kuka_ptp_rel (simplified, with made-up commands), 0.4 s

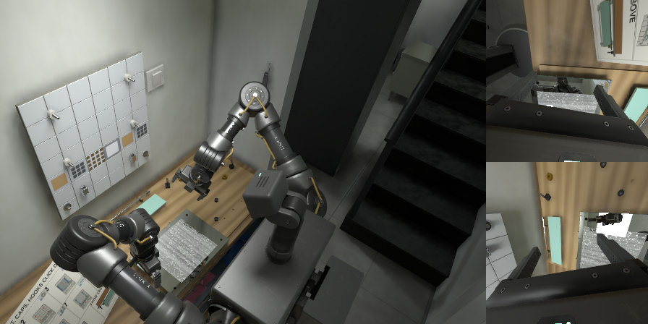R joints 127 21 -126 129 -63 -10 92, 507 -205 257, 43 -9 -90, -89 -18 -41, 109. L joints 111 7 -128 116 -50 6 -89, 439 95 133, 0 0 -100, 98 -21 0, 110. Torso joints 758. Base. Camera -57 506 1315, 31 -64 -70, -84 -54 12

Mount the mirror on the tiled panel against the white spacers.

R: PTP_REL {A1 -12.39, A2 7.93, A3 0.33, A4 -1.30, A5 0.39, A6 0.09, A7 -1.94}
L: PTP_REL {A1 -6.58, A2 0.01, A3 0.87, A4 -4.38, A5 -2.10, A6 -3.30, A7 4.05}
